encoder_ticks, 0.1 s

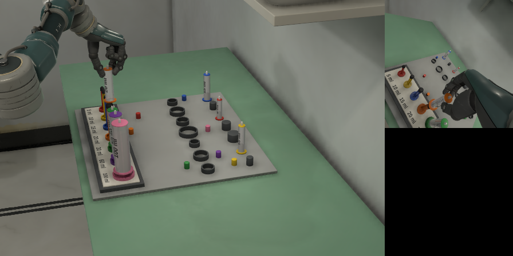R joints 84 50 -74 132 68 -75 46, 432 -32 209, 1 0 -100, 80 60 1, 15, tips 15 30 124, 24 60 126, 6 60 125, -10 42 56, -22 42 51. Torso joints 678. Camera 590 -1510 805, 3 89 -46, 100 -4 -2
3006,2613,1209,3554,2824,1192,2575,15,15,30,124,24,60,126,6,60,125,-10,42,56,-22,42,51,678

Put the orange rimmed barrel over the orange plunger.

2993,2615,1202,3561,2807,1197,2580,0,17,44,120,23,52,124,5,55,123,-10,42,56,-21,42,51,678
